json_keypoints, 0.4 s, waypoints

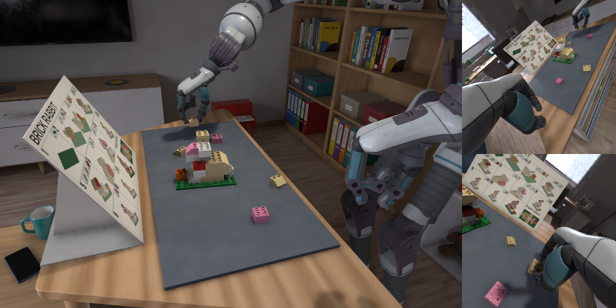R 662 -324 83, 4 0 -100, 100 1 4, 12, tips 21 35 153, 23 81 155, 9 55 79. L 510 347 178, 0 0 -100, -85 53 0, 4, tips 22 -40 153, 24 -75 155, 9 -54 93. Camera 864 662 471, -29 -84 -47, -95 32 1
{"right": {"points": [657.3, -323.8, 203.1, 645.7, -323.8, 82.6, 678.1, -323.5, 83.8], "thumb": [21.0, 35.2, 152.9], "index": [23.0, 81.0, 154.6], "middle": [9.0, 55.1, 79.0]}, "left": {"points": [510.4, 346.9, 298.5, 499.9, 353.2, 178.5, 520.1, 340.5, 178.4], "thumb": [21.5, -40.4, 153.3], "index": [23.7, -75.3, 155.0], "middle": [8.7, -54.1, 93.0]}}

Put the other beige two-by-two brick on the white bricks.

{"right": {"points": [675.1, -171.4, 267.9, 669.0, -170.2, 147.6, 688.9, -171.9, 148.3], "thumb": [23.2, 55.9, 147.0], "index": [25.9, 60.6, 148.6], "middle": [9.0, 55.1, 78.9]}, "left": {"points": [510.3, 346.8, 298.7, 500.1, 352.9, 178.7, 519.9, 340.4, 178.7], "thumb": [21.7, -40.4, 153.3], "index": [23.6, -75.4, 155.3], "middle": [8.8, -54.1, 93.1]}}
